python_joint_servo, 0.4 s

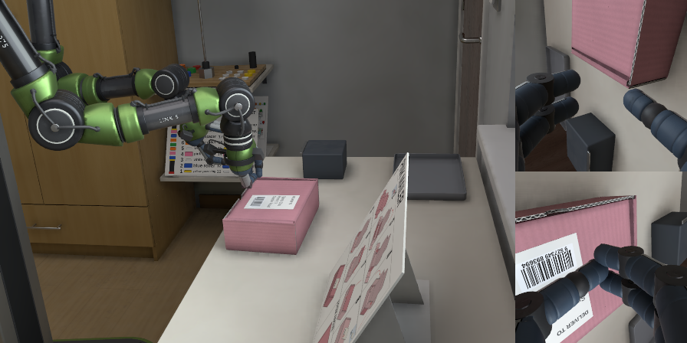R joints -12 14 83 6 -96 -64, 555 -13 856, 13 70 -71, 18 68 71, 0, tips 0 -3 144, 12 4 147, -12 5 146. L joints -14 -14 110 0 -80 -1, 504 115 864, 81 -21 -56, -54 14 -83, 33, tips 0 26 145, 12 -24 147, -12 -24 147. Torso joints 679. Base. Camera 661 -1362 1390, -7 93 -36, 100 4 -8
right.servo_j([-0.216, 0.236, 1.442, 0.096, -1.672, -1.126])
right.gripper.move(0.000)
right.move_thumb(0.000, -0.003, 0.144)
right.move_index(0.012, 0.004, 0.147)
right.move_middle(-0.012, 0.005, 0.146)
left.servo_j([-0.243, -0.248, 1.927, 0.002, -1.394, -0.009])
left.gripper.move(0.033)
left.move_thumb(0.000, 0.026, 0.145)
left.move_index(0.012, -0.024, 0.147)
left.move_middle(-0.012, -0.024, 0.147)
torso.move(0.679)
base.move(0.000, 0.000, 0.000)

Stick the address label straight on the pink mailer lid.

right.servo_j([-0.171, 0.187, 1.547, 0.099, -1.728, -1.160])
right.gripper.move(0.001)
right.move_thumb(0.000, -0.015, 0.146)
right.move_index(0.012, 0.013, 0.147)
right.move_middle(-0.012, 0.013, 0.147)
left.servo_j([-0.204, -0.246, 1.961, 0.013, -1.429, -0.048])
left.gripper.move(0.050)
left.move_thumb(0.000, 0.038, 0.145)
left.move_index(0.012, -0.037, 0.146)
left.move_middle(-0.012, -0.037, 0.146)
